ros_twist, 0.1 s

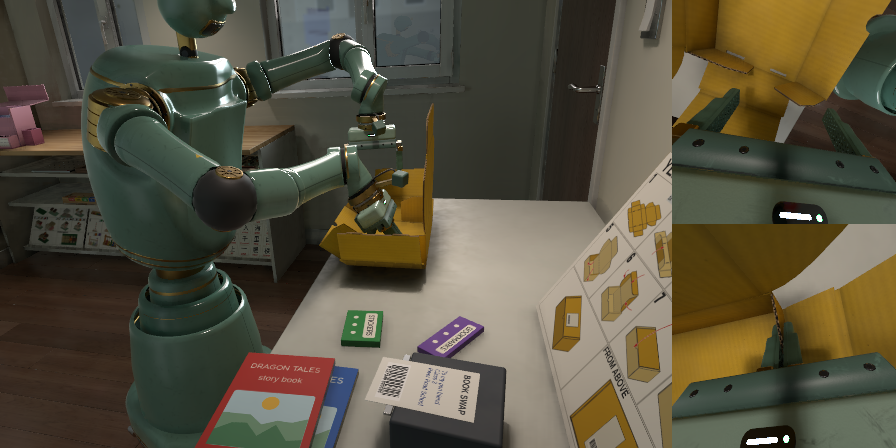R 607 -119 38, 56 0 -83, 0 -100 0, 2. L 506 129 118, 3 -1 -100, -99 -15 -3, 110. Base. Camera 700 -969 440, -25 90 -37, 97 24 -6

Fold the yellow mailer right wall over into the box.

right_twist: {linear: {x: 0.000, y: 0.000, z: 0.000}, angular: {x: 0.00, y: 0.00, z: 0.00}}
right_gripper: {position: 0.000}
left_twist: {linear: {x: -0.011, y: 0.005, z: -0.019}, angular: {x: 0.04, y: 0.14, z: -0.55}}
left_gripper: {position: 0.110}
cmd_vel: {linear: {x: 0.000, y: 0.000}, angular: {z: 0.00}}
